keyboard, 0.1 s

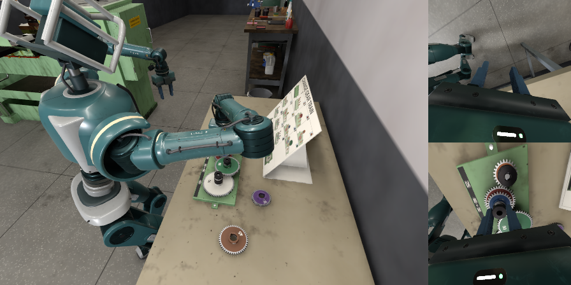R 22 601 663, 0 100 0, 98 0 -21, 28. L -273 555 1031, 0 100 0, 77 0 64, 46. Base. Camera 687, -2 66 75, 100 3 0

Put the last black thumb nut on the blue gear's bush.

R> e13 x28
